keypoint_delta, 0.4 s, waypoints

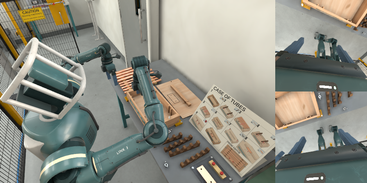R -22 590 619, 0 100 0, 36 0 -93, 110. L -216 647 865, 8 98 -17, 51 -19 -84, 110. Base. Camera 941, -5 66 75, 100 8 0

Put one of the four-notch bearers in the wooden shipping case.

R500500500 L548499461469521516501488537
